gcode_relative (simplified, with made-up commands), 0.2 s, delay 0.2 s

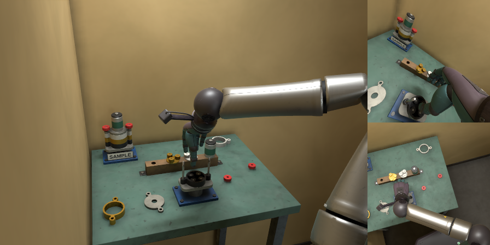R 517 42 122, 0 1 -100, 96 -28 0, 62, tips 15 9 125, 21 85 125, 4 85 125, -12 86 122, -27 88 109. Base. Camera -135 406 585, 80 -42 -43, -45 -89 2

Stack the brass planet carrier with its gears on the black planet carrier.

G91 G1 X33.5 Y1.2 Z-20.9 A0.0 B0.0 C-0.4 S61.2
